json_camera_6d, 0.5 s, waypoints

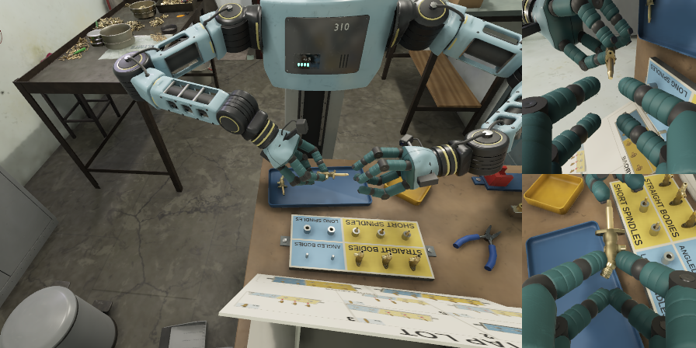R 122 3 627, 77 58 27, -33 72 -61, 5, tips 19 -9 130, 19 13 130, -19 6 130, -19 -5 130. L 207 8 572, -95 22 21, 31 69 66, 14, tips 18 15 131, 19 -15 131, -19 -15 131, -19 15 131. Base. Camera 567, -6 -67 -74
{"right": {"position": [0.122, 0.003, 0.627], "rotation": [0.548, -0.381, -0.745, -0.327, 0.722, -0.610], "gripper": 0.005, "thumb": [0.019, -0.009, 0.130], "index": [0.019, 0.013, 0.130], "middle": [-0.019, 0.006, 0.130], "ring": [-0.019, -0.005, 0.130]}, "left": {"position": [0.207, 0.008, 0.572], "rotation": [0.002, -0.691, 0.723, 0.307, 0.689, 0.657], "gripper": 0.014, "thumb": [0.018, 0.015, 0.131], "index": [0.019, -0.015, 0.131], "middle": [-0.019, -0.015, 0.131], "ring": [-0.019, 0.015, 0.131]}, "base": [0.000, 0.000, 0.000]}

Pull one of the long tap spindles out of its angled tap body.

{"right": {"position": [0.122, 0.000, 0.628], "rotation": [0.548, -0.381, -0.745, -0.327, 0.722, -0.610], "gripper": 0.000, "thumb": [0.019, 0.001, 0.125], "index": [0.018, -0.002, 0.123], "middle": [-0.019, -0.008, 0.122], "ring": [-0.019, 0.009, 0.122]}, "left": {"position": [0.203, 0.008, 0.573], "rotation": [0.015, -0.691, 0.722, 0.307, 0.691, 0.655], "gripper": 0.014, "thumb": [0.018, 0.015, 0.131], "index": [0.019, -0.015, 0.131], "middle": [-0.019, -0.015, 0.131], "ring": [-0.019, 0.015, 0.131]}, "base": [0.000, 0.000, 0.000]}
